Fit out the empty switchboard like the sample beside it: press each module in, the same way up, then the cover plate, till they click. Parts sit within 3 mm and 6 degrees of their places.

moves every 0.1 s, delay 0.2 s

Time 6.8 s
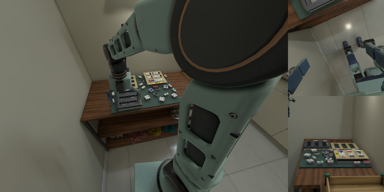C544 R472602345500600500600500507138e519501279

hold
B502498501
B507494502
B514489504
B521484506
B528479508
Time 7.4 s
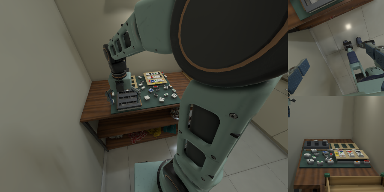C544 R472602345500600500600500507138e519501278

B534474509
B538471510
B542468512
B544466513
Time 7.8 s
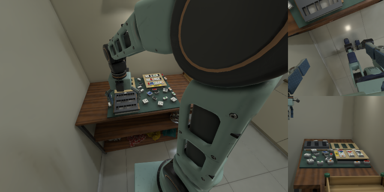C544 R472602345500600500600500507138e518501276

B546465513
B546465513
B545465513
B544466512
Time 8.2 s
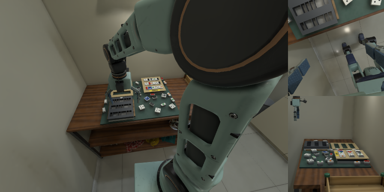C544 R472602345500600500600500507138e517501276

B540469511
B536473510
B531476509
B525480507
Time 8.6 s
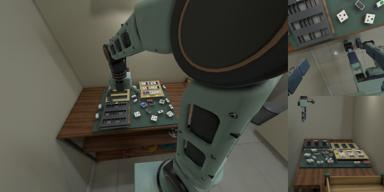C544 R472602345499600500600501507138e518501276

B519485506
B512491504
hold
hold
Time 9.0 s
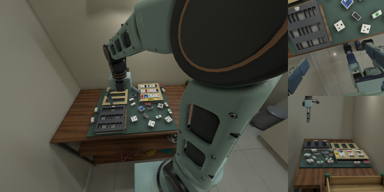C544 R472602345499600500600501507138e518501278

hold
hold
hold
hold
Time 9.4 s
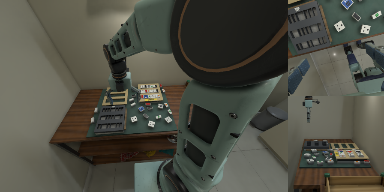C544 R472602345500600500600500507138e519501279

hold
R509506512500498500460
R519512524499495500460
R528518536497489500460
R532521542496482499460
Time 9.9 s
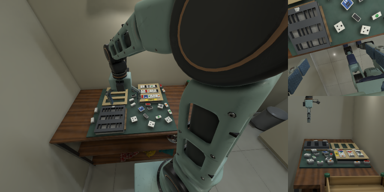C544 R473603347500600500600500508138e519502280

R535523545495476498460
R535523545495474498460
R536522545495474497466
R536522545496474497500
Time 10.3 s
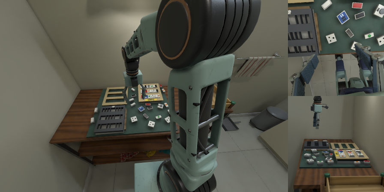C544 R486611364502600494595501532091e516506295

R535523545496473496500
R535522545497473496500
R535522545498474496500
R535522545498474495500
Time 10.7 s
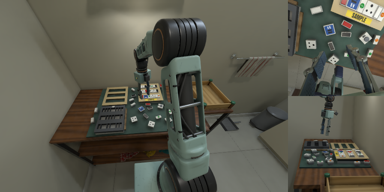C544 R502621384509599488575501566057e516517315

R535522545498474494500
R534522546499473494500
R534522546500473495500
R534522545500474495500
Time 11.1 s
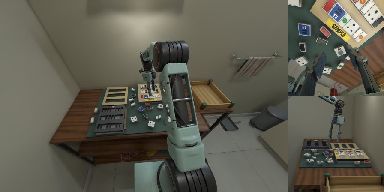C544 R518631403520597489544501590057e519532331

R534521546501474494500
R534522547502474494500
R533523546502476495500
R531524543502480495500
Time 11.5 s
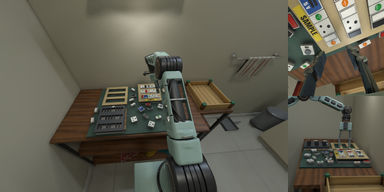C544 R533640423531595497506501600057e522548342

R522525532502487497500
R513524521502494498500
R505514511502498499500
hold
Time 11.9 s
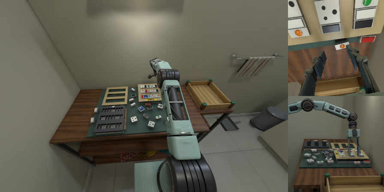C544 R547651440536593507477502597057e527566350

hold
hold
hold
R500500500
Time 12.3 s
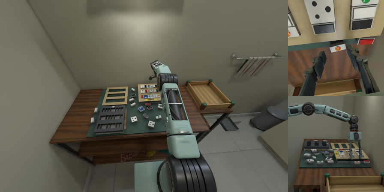C544 R548655443536593509476500597057e527571351

R500502502501500498500
R501506505502500493500
R501511505502500492500
R500514503
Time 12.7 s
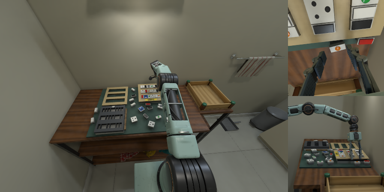C544 R548655443537592510476500597057e527571351

R501510501
R500506500
R500502500500500500476
R500501500
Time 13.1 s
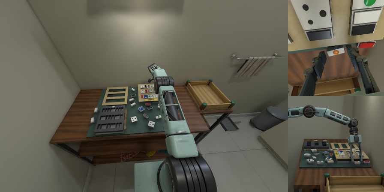C544 R548660444544589511476500597057e524576352

hold
hold
hold
hold
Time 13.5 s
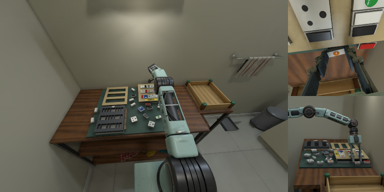C544 R548660444544589511476500597045e524577352

R500492500
R500476500
R493463492
R480462479
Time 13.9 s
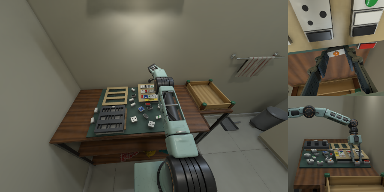C544 R548659444544589511476500597044e524576352

R468471468500501500500
R461485460500502500500
R457497455499503500500
R457500454
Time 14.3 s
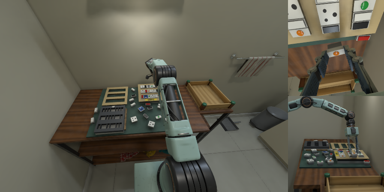C544 R541645436544589512476499597044e520555346

R457500454499503500500
R458500454499503500500
R457501454498503500500
R456501454498503500500
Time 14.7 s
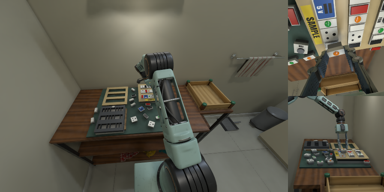C544 R522644417544589511480499598044e510539335

R457501455499503500500
R457500455500503500500
R457500454499503500500
R457500455499503500500
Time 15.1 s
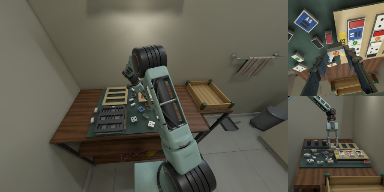C544 R503644397545589508483499599044e501532326

R457500455499503500500
R456501454499503500500
R457500455
R457500455500502501500
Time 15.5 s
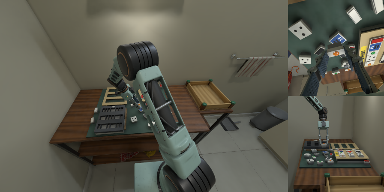C544 R484644377545589506487499599044e493528317

R457500454500503500500
R457501454499503500500
R462503460
R471505468
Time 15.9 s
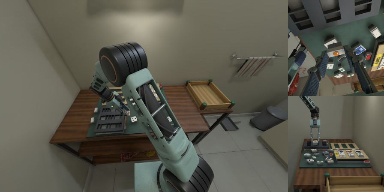C544 R465644357545589505491499600044e485527309

R482504481
R492502492
R499501499
hold
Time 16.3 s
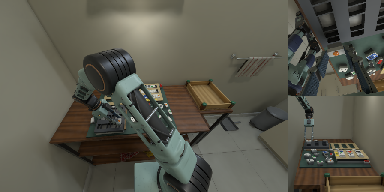C544 R452645343546589504492500600044e478528305

hold
R501508501500501500500
R502515502
R502517502
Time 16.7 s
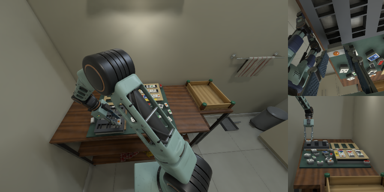C544 R452645343545589503492500600044e478529305

R501514501
R500513500
R500515500
R500520500
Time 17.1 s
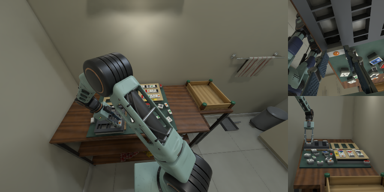C544 R453652343545589503493500600044e476532307

R500521499
R501510500
R500503500
R501502500
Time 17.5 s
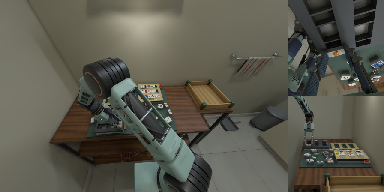C544 R452656344546589503493500600044e474535309

hold
hold
R500500500500500500500
hold
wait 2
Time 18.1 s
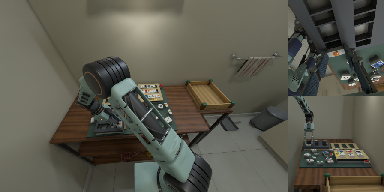C544 R452656344546589503493500600044e475534308

R500500500500500500513
hold
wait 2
R500496501
R502486502500500501500
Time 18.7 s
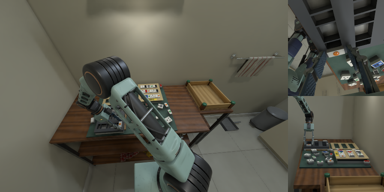C544 R452656344546589503493500600057e475534308

R508478509
R520477524501500502500
R530482538502500503500
R536492545502499504500
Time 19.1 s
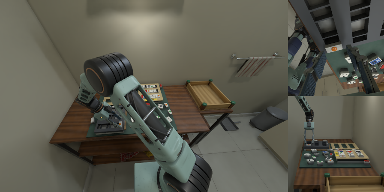C544 R454650345545589503493500600057e478531307

R538498549503499506500
R539501550504499507500
R539500549505499506500
R538500549505500506500
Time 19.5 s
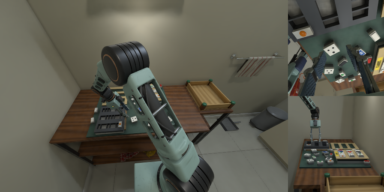C544 R468646363539592507493496600057e489526311

R537500549505500506500
R538500549505500507500
R539500549505499507500
R539500549505499506500
